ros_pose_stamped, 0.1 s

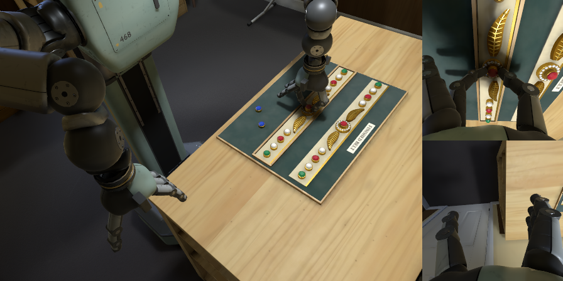R 510 -327 263, 0 0 -100, 0 100 0, 126, tips 0 -75 145, 23 74 147, 0 74 147, -23 74 147. L 492 280 45, 0 0 -100, 100 1 0, 19, tips 0 19 145, 23 -99 132, 0 -17 147, -23 -96 135. Base. Camera 849 -377 822, -51 36 -78, 71 69 -15
right_pose: {position: {x: 0.5104, y: -0.3268, z: 0.2629}, orientation: {x: 0.000, y: -1.000, z: 0.000, w: 0.001}}
right_gripper: {position: 0.1261}
right_thumb: {thumb_x: 0.0000, thumb_y: -0.0753, thumb_z: 0.1451}
right_index: {index_x: 0.0230, index_y: 0.0736, index_z: 0.1467}
right_middle: {middle_x: 0.0000, middle_y: 0.0736, middle_z: 0.1467}
right_ring: {ring_x: -0.0230, ring_y: 0.0736, ring_z: 0.1467}
left_pose: {position: {x: 0.4921, y: 0.2799, z: 0.0447}, orientation: {x: 0.704, y: 0.711, z: 0.002, w: 0.001}}
left_gripper: {position: 0.0191}
left_thumb: {thumb_x: 0.0000, thumb_y: 0.0194, thumb_z: 0.1453}
left_index: {index_x: 0.0230, index_y: -0.0994, index_z: 0.1321}
left_middle: {middle_x: 0.0000, middle_y: -0.0174, middle_z: 0.1470}
left_ring: {ring_x: -0.0230, ring_y: -0.0962, ring_z: 0.1347}
base: {forward: 0.0000, left: 0.0000, turn_left: 0.000}

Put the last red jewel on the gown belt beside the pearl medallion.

right_pose: {position: {x: 0.5105, y: -0.3269, z: 0.2629}, orientation: {x: 0.000, y: -1.000, z: -0.001, w: 0.002}}
left_pose: {position: {x: 0.4921, y: 0.2797, z: 0.0449}, orientation: {x: 0.704, y: 0.711, z: 0.002, w: 0.001}}
left_gripper: {position: 0.0207}
left_thumb: {thumb_x: 0.0000, thumb_y: 0.0201, thumb_z: 0.1452}
left_index: {index_x: 0.0230, index_y: -0.1000, index_z: 0.1316}
left_middle: {middle_x: 0.0000, middle_y: -0.0177, middle_z: 0.1468}
left_ring: {ring_x: -0.0230, ring_y: -0.0955, ring_z: 0.1363}
base: {forward: 0.0000, left: -0.0001, turn_left: 0.000}
